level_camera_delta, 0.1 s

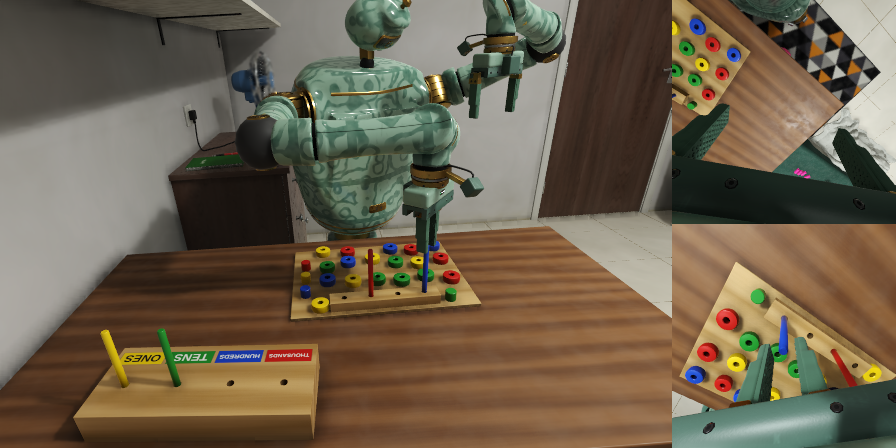R 154 338 632, 0 100 1, -62 1 -78, 24. L 355 142 900, 1 100 0, 87 0 49, 110. Camera 477, -2 42 91, 100 5 0

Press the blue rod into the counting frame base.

R500521500500500500500 L500500500500500500500
